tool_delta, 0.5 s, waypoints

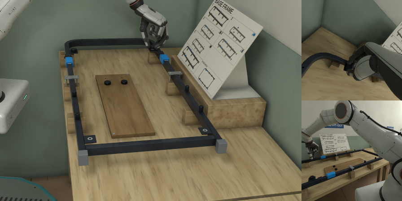R 45 647 1842, 0 100 0, 100 0 4, 16, tips 21 47 176, 34 85 178, 9 83 177, -14 61 79, -31 60 72. Base. Camera 764, 3 45 89, 100 -6 0

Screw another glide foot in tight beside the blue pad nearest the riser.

R500498501501499500486t500500500i500500500m500499500r500500500l501499500 B500500500
